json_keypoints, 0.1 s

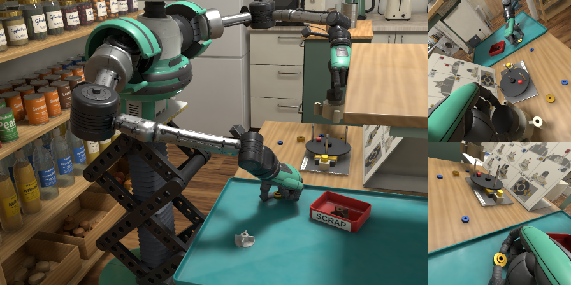R 483 -278 0, -19 23 -95, 73 68 2, 10, tips 18 28 106, 18 63 108, 6 43 72, -10 40 64, -21 39 58. L 566 146 150, 0 0 -100, -27 96 0, 27, tips 15 -18 124, 15 -74 125, 6 -45 63, -10 -43 56, -22 -42 51. Base. Camera 685 -1207 558, -33 86 -39, 94 34 -5
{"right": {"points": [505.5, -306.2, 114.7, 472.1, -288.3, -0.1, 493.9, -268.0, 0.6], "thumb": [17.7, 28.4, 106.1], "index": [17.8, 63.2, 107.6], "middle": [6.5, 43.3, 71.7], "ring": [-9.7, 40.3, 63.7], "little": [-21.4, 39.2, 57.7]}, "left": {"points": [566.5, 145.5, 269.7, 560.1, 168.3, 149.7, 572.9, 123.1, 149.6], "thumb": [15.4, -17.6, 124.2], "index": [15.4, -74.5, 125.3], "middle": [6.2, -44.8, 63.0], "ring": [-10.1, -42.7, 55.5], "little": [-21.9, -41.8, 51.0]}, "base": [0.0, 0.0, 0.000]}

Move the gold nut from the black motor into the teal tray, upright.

{"right": {"points": [499.4, -299.5, 122.7, 476.9, -286.0, 5.2, 491.5, -272.4, 5.6], "thumb": [17.8, 31.8, 104.7], "index": [18.8, 58.7, 106.1], "middle": [6.5, 43.3, 68.7], "ring": [-9.7, 40.4, 60.7], "little": [-20.3, 39.2, 56.1]}, "left": {"points": [566.5, 145.5, 270.0, 562.1, 161.3, 150.1, 570.9, 130.2, 150.0], "thumb": [17.4, -44.5, 117.3], "index": [18.4, -48.4, 118.2], "ring": [-10.2, -43.0, 55.2], "little": [-21.3, -41.4, 51.4]}, "base": [-0.1, 0.0, 0.000]}
